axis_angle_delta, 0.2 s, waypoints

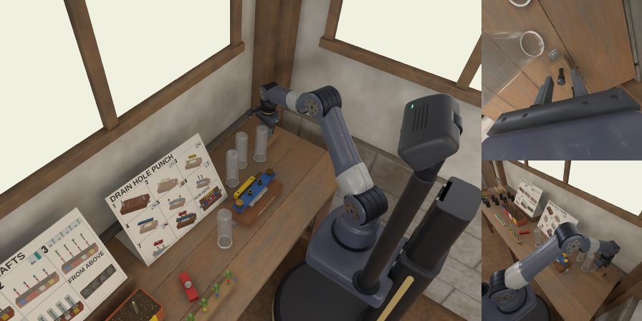R 606 -215 86, 1 0 -100, 96 -26 1, 36. Base. Camera -73 888 1267, 41 -55 -73, -79 -61 2

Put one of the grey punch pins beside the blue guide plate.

position: 0.0 0.0 0.0; gripper: 0.0
